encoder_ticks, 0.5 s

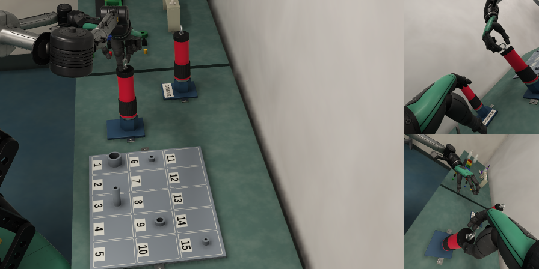R joints 90 74 -100 117 82 -44 3, 449 -214 229, -1 -1 -100, 75 66 -2, 37, tips 15 21 125, 24 73 126, 7 73 125, -10 41 66, -21 39 59. L joints 30 7 -16 63 95 -57 -86, 570 -13 156, 27 -66 -70, -26 65 -71, 96, tips 15 12 123, 21 -106 124, 4 -106 125, -12 -107 122, -28 -104 102. Torso joints 342. Base. Camera -525 -1660 1184, 54 61 -58, 75 -67 0
3072,2888,913,3378,2983,1550,2085,37,15,21,125,24,73,126,7,73,125,-10,41,66,-21,39,59,2392,2123,1865,2769,3126,1398,1067,96,15,12,123,21,-106,124,4,-106,125,-12,-107,122,-28,-104,102,342,0,0,2048

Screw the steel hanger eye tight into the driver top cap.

3039,2765,968,3126,3437,1305,1247,38,14,21,125,24,73,125,7,72,125,-10,41,66,-22,39,59,2392,2123,1865,2770,3126,1398,1069,96,15,12,123,21,-106,124,4,-106,125,-12,-107,122,-28,-104,102,341,0,0,2048
